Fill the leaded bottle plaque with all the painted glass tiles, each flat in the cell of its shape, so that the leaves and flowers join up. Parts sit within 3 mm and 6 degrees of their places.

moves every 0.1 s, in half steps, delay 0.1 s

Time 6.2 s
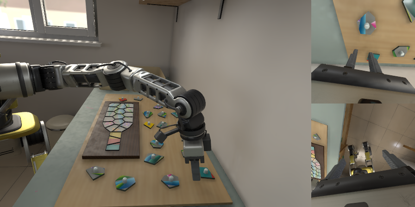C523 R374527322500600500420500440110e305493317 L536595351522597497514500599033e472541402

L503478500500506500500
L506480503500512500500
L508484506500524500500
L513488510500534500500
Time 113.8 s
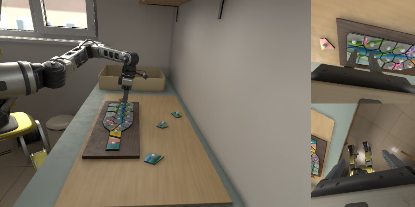C523 R386527326500600500429500429110e318493312 L472591465488599499511500401033e418536504

L591498430500460500500e607522463
L594500430500460500500e607534455
L594500430500460500500
L596502429500460497500
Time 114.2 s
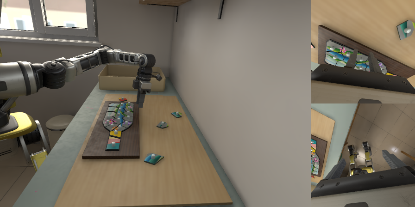C523 R386527326500600500429500429110e318493312 L492591450488599495540500408033e441543495

L594502430500460497500
L587500435500462500500
L580502442500468500500
L559510457500476497500
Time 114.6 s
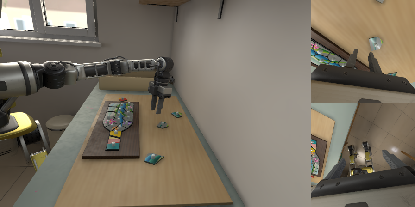C523 R386527326500600500429500429110e318493312 L509591437489599492561500421033e455552483

L537518475501486496500
L517520492500494497500
L506522497
L501514501
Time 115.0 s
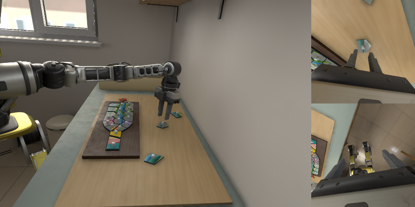C523 R386527326500600500429500429110e318493312 L516595432491599491568500427033e461557475

L500504500501500499500
hold
L499500501
L500502503
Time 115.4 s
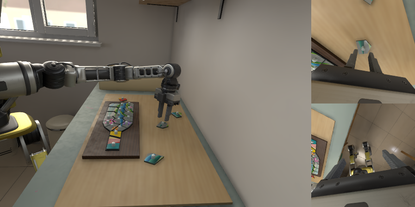C523 R386527326500600500429500429110e318493312 L516596432491599492568500427033e461557475

L501514501
L500526500
L500528500
L500522500
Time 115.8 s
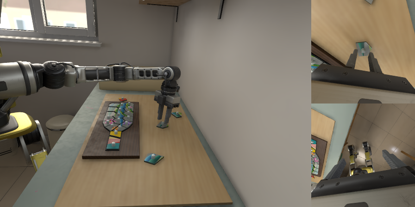C523 R386527326500600500429500429110e318493312 L516600433491599492568500427033e461558475

L500514500
L500508500500500500467
hold
hold
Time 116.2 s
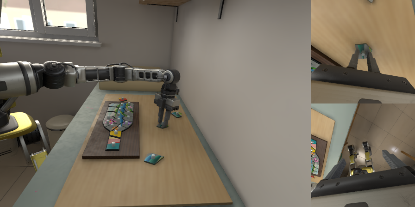C523 R386527326500600500429500429110e318493312 L516602433491599492568500427012e460558476

hold
L500498500
L500482500
L497464500
L484456504500496500500
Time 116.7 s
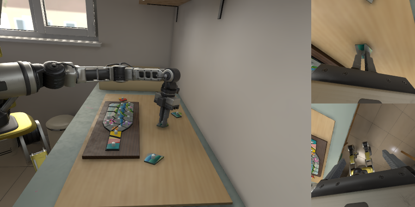C523 R386527326500600500429500429110e318493312 L516599433491599492568500427012e461557476

L465458509500490500500
L430464518500482500500
L398474524499476501500
L375486530499472501500e406430586
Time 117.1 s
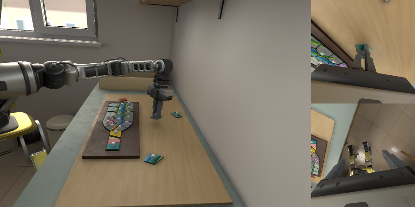C523 R386527326500600500429500429110e318493312 L502591436493599491577499436012e451549487

L364496532500468503500e392432578
L360500534500466503500e382442568
L361500532499466501500
L370500529499468501500
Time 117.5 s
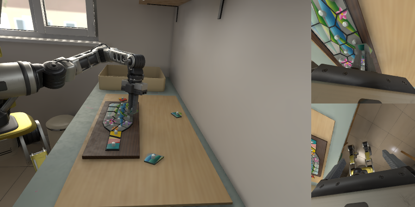C523 R386527326500600500429500429110e318493312 L473590442496599489590499456012e426536501

L381502527500472503500
L413506520500480503500
L448512512499488501500
L476514504499494501500
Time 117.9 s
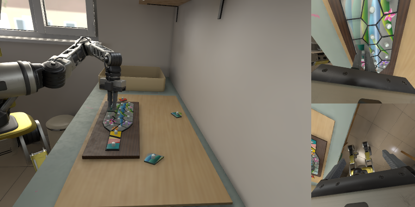C523 R386527326500600500429500429110e318493312 L454591446497599489595500470012e408532505

L493512501
hold
hold
hold
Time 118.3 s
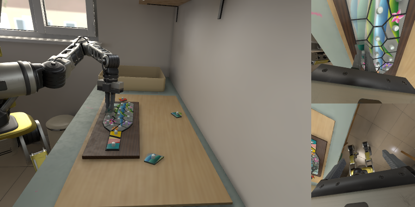C523 R386527326500600500429500429110e318493312 L453593447496599488596500472012e405531505

L500514500
L500526500e504508501
L500526500
L501518501
L500510500
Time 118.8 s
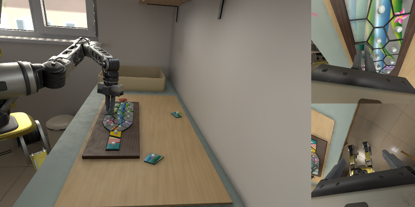C523 R386527326500600500429500429110e318493312 L453598447496599488596500472012e406532505

L500506500500500500511
hold
hold
hold
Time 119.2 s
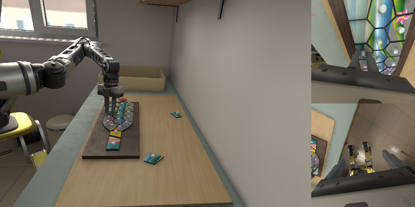C523 R386527326500600500429500429110e318493312 L453599447496599488596500472023e406532505

L500498500
L500488500
L500474503
L501468516
L502470531500500500511
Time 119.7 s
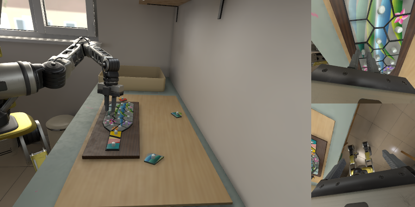C523 R386527326500600500429500429110e318493312 L453595447496599488596500472023e404532505

L508476559
L512482586e446526508
L514490606e449546511
L514498615e456540507
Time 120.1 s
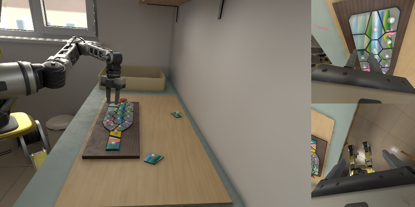C523 R386527326500600500429500429110e318493312 L454591459497599488596500472034e396534506

L514502620e467548507
L514502620e484560507
L514502612e494552506
L511502598e500528503
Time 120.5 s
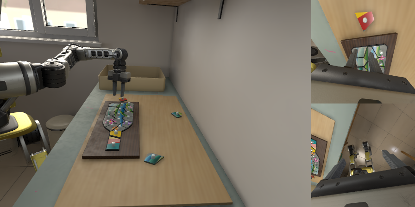C523 R386528326500600500429500429110e318493312 L457591487496599487596500472034e389547508

L509510572
L506520547
L504524521
L503524506
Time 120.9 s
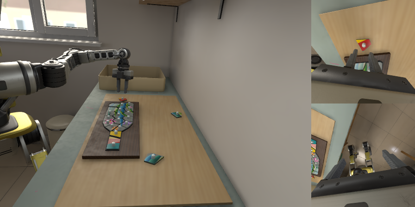C523 R386527326500600500429500429110e318493312 L458593500496599487596500472034e389549508

hold
L500504500
L500500500
hold
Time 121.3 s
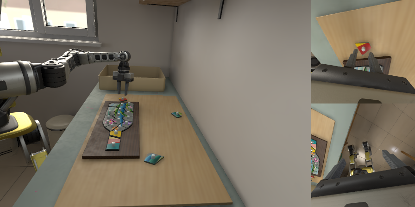C523 R386527326500600500429500429110e318493312 L458596501496599488596500472034e389550508

L500502500
L501514499e501518501
L500526497e501530501
L501528499e500530500
Re501504501 L500522500e500526500
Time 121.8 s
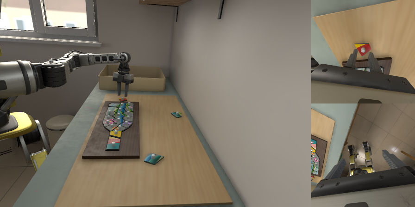C523 R386528326500600500429500429110e318493312 L459599501496599488596500471034e389553508

L500514500e501522499
Re499496499 L500508500500500500467e500514500
L500504500
hold
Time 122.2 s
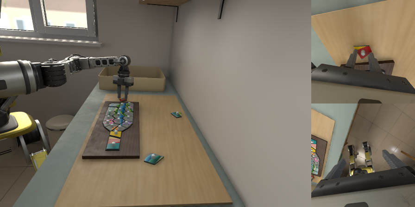C523 R386528326500600500429500429110e318493312 L459603501496599488596500472014e389558508

hold
L500498500
L500482500
L500464497
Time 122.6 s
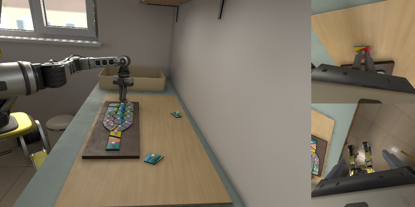C523 R386527326500600500429500429110e318493312 L459602501497599488596500472012e389558508

L500458483500502500500
L502458465
L505466431500506500500e524494502
L507474398500508500500e531498503
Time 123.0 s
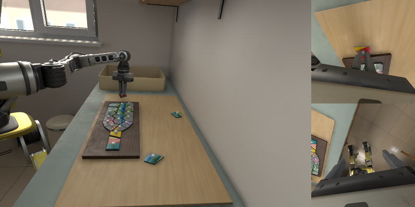C523 R386527326500600500429500429110e318493312 L459594497497599488596500471012e390554508

L510486376500510500500e545496503
L509496366499510501500e565494501
L510500362499512501500e581494497
L510500362497512500500e595492488
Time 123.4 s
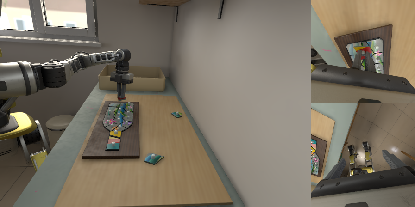C523 R386527326500600500429500429110e318493312 L461591469495599489593500463012e405553509

L509500360497510500500e608490479
L509500360499510501500e623494466
L510500359500512500500
L512500360499512499500
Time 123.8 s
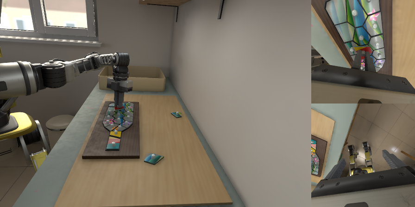C523 R386527326500600500429500429110e318493312 L464590439494599490590501456012e431551501

L510502362497510500500
L512500363497510500500
L510500370500510500500
L507500384499508499500
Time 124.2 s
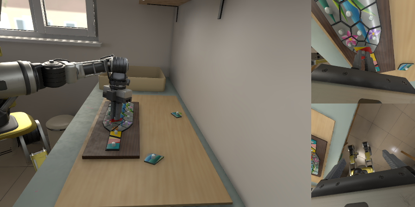C523 R386527326500600500429500429110e318493312 L466591409493599490586501448012e457552481

L507506415499506499500
L506510449
L503512477
L502512493
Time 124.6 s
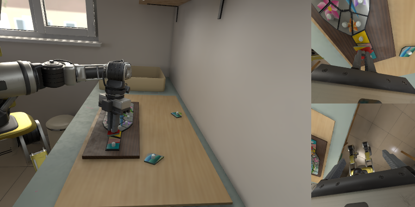C523 R386527326500600500429500429110e318493312 L467592394493599490584500445012e464553470

hold
L501502501500502500500
hold
hold
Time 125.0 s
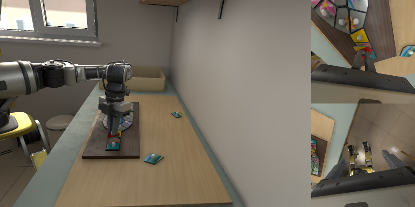C523 R386527326500600500429500429110e318493312 L467593393493599490583500445012e465553469

L501514501
L501526501
L501526501
L501518501
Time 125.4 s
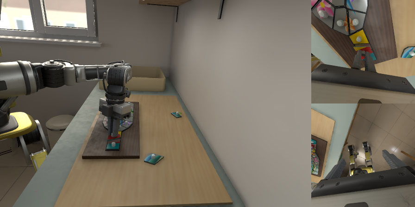C523 R386527326500600500429500429110e318493312 L468597393493599490583500445012e464554470

L500512500
L500506500
L500504500
hold
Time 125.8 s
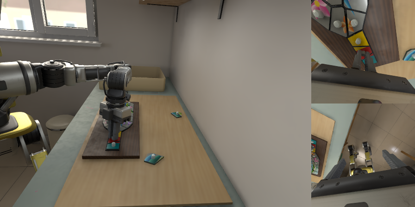C523 R386527326500600500429500429110e318493312 L468599393493599490583500445012e464555470

hold
L500500500500500500511
hold
hold
hold
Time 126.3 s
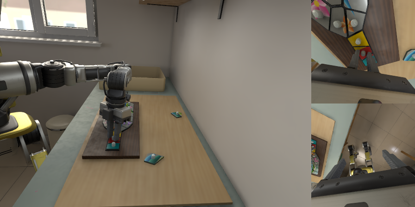C523 R386527326500600500429500429110e318493312 L468599393493599490583500445023e464555470

L500498500
L500486500
L501474499500502500500
L513468493500510500500
L528470486500522500511
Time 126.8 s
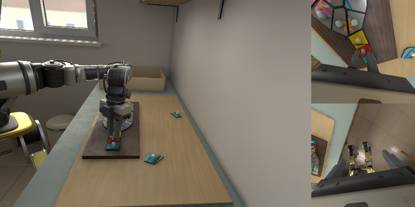C523 R386527326500600500429500429110e318493312 L468595393493599490582500443023e464554470

L554476472500542500500
L577484459500564500500
L594492450500578500500
L602498448500582500500e527496407
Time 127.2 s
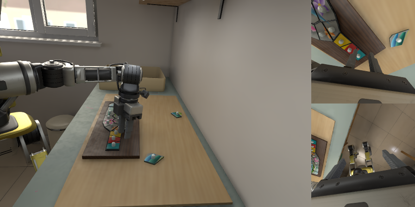C523 R386527326500600500429500429110e318493312 L484591385489599494550500413034e470554456

L601500449499580499500e521490404
L591502453500574497500
L565510467500554497500
L541520479500534497500
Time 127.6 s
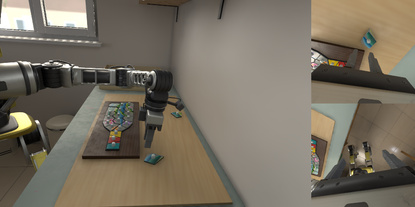C523 R386527326500600500429500429110e318493312 L502591376487599500501500400034e473553436

L523524492
L507526499
L500516500500500500500
L500506500
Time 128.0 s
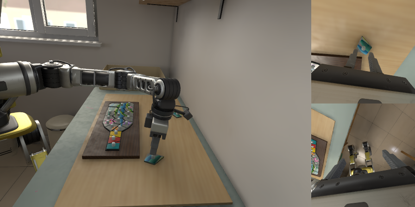C523 R386527326500600500429500429110e318493312 L505596375487599501494500400034e473554434

hold
hold
L500514500
L500526500
L500528500
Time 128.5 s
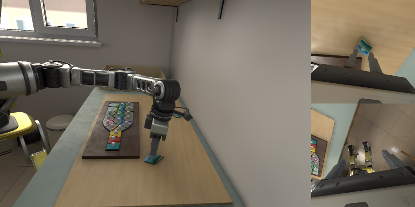C523 R386527326500600500429500429110e318493312 L505597375487599501494500400034e473554434

L500522500
L500514500
L500510500499500499467
hold
